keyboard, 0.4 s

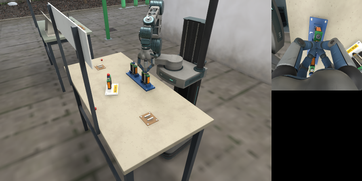R 56 594 1089, 0 100 0, -100 0 9, 3, tips 0 -11 155, 11 0 155, 0 11 156, -11 0 155. Base. Camera 732, -1 58 81, 100 2 0

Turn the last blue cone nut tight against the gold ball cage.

> z18 thumb 0 -28 12 index 36 0 19 middle 0 36 19 ring -35 0 18
